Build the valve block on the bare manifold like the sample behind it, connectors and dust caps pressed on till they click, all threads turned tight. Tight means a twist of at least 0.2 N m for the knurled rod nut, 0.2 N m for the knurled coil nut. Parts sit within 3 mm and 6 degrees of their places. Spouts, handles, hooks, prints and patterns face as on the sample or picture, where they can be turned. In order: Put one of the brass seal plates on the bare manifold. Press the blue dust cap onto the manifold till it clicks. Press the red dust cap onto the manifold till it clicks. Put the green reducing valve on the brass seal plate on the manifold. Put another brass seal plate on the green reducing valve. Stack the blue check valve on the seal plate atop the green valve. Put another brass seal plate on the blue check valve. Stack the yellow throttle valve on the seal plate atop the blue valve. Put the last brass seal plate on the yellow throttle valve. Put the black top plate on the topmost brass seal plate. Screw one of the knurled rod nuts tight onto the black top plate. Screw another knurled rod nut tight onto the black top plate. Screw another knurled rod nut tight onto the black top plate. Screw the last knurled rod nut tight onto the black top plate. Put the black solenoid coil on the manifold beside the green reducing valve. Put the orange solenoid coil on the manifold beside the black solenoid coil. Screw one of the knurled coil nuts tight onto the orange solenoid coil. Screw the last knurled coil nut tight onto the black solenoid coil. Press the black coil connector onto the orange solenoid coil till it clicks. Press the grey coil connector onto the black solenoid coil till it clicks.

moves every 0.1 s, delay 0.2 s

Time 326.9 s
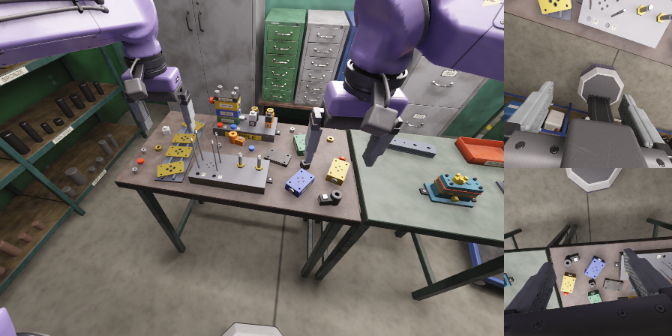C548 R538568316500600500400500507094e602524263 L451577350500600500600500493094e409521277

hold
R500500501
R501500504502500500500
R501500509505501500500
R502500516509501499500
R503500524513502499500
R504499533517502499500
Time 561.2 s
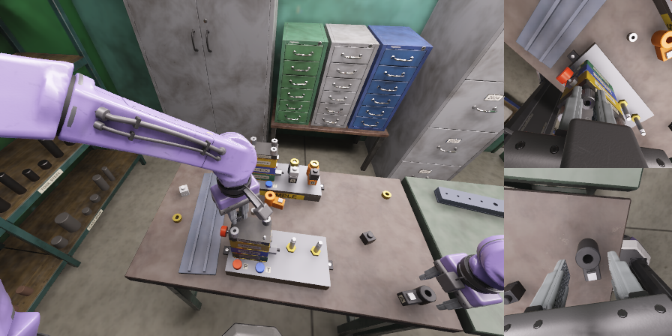C548 R614652281500600500513500401054e624594198 L491621316500600501591500541019e432516282

L500501499499571500500
L500501499499571500500e474531521
L500500499499572500500
L500500499499572500500
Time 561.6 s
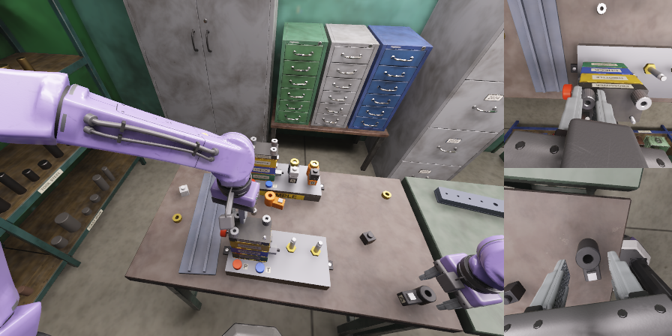C548 R614652281500600500513500401054e624594198 L491621316500600500593500462019e423524289

L500501500500572500500e482531517
L500501500500572500500
L500501500500572500500
L500501500500572500500e487529512
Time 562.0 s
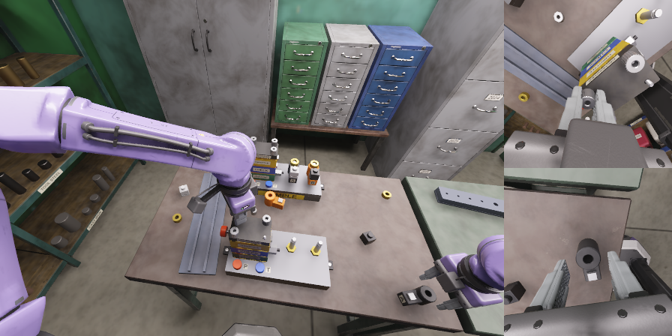C548 R614652281500600500513500401054e624594198 L491621316500600500537500407019e416533295

L500501500500572500500
L500501500499572500500e490530511
L500501500500572500500
L500501500500572500500e491530509
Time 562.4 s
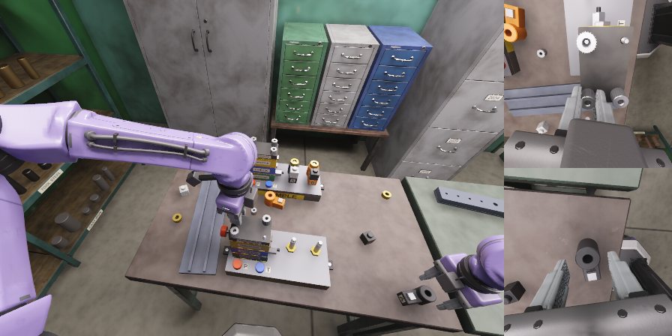C548 R614652282500600500513500401054e624594198 L491621316500600500458500409019e412543299

L500501500500572500500
L500501500500572500500
L500501500500572500500e495527506
L500501500500572500500
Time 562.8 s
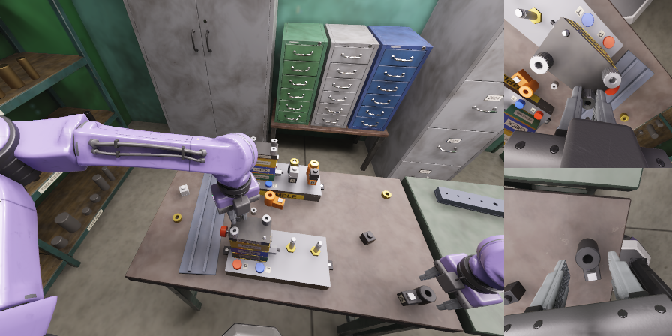C548 R614652282500600500513500401054e624594198 L491621316500600500405500467019e409552302

L500501500500572500500
L500501500500572500500e499527505
L500501500500572500500
L500501500500572500500
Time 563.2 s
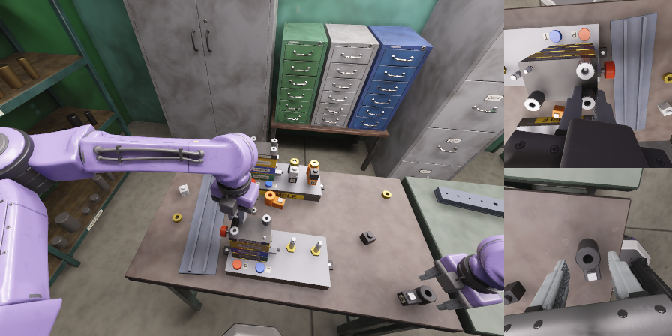C548 R614652282500600500513500401054e624594198 L491621316500600500411500546019e408560303

L500501500500572500500e500526503
L500501500500572500500
L500501500500571500500e502528503
L500501500500564500500
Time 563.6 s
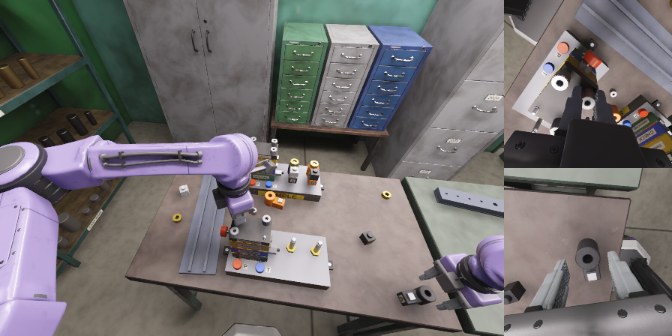C548 R614652282500600500513500401054e624594198 L490621316500600500471500596019e407568305

L500500499500556500500e506542501
L500500499500549500500e514564499
L500500500500535500500e514563497
hold
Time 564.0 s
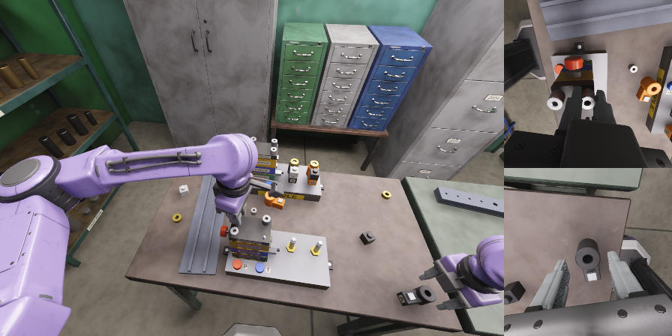C548 R614652282500600500513500401054e624594198 L490621316500600500543500590019e408577305

L500501500500508499500
hold
hold
hold
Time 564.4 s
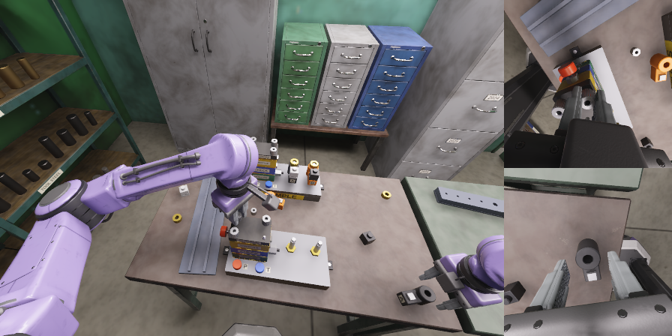C548 R614652282500600500513500401054e624594199 L490621316500600500568500573019e411592305

L500501500500500500510
L500501500500500500507
hold
hold
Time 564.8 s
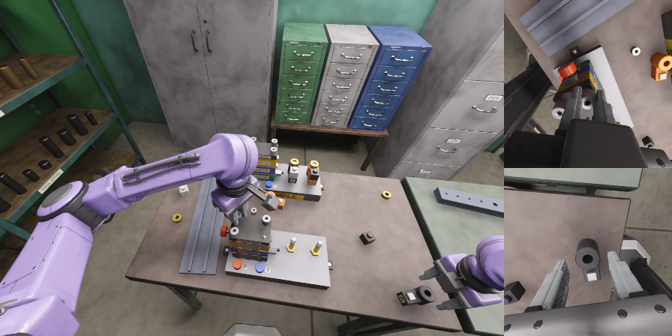C548 R614652282500600500513500401054e624594199 L490621316500600500569500573024e411593305

L500499499500492500500
L500499499500471500500
L500500500500450500500e494482502
L500500500500436500500
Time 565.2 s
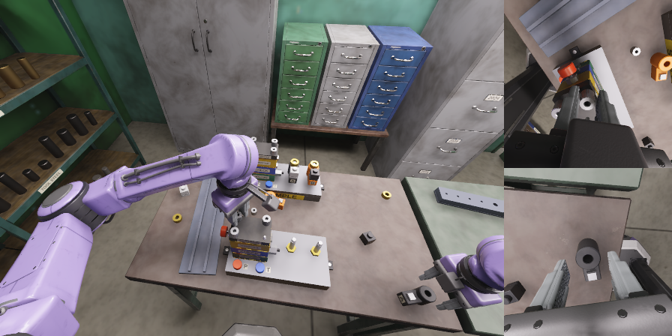C548 R614652282500600500513500401054e624594198 L491622316500600500568500574026e412593305

L500500500500430500500e492478501
L500499500500429500500
L500499500500428499500
L500500500500428500500e494476500
